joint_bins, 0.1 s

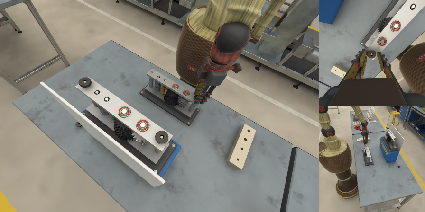R joints -18 4 41 111 -1 24 67, 426 130 181, 0 0 -100, -75 -66 0, 36. Torso joints 416. Base. Camera 839 164 675, -46 -24 -86, -58 81 8

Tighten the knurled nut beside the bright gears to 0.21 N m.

128 127 128 129 127 128 83 70 128 128 128 128
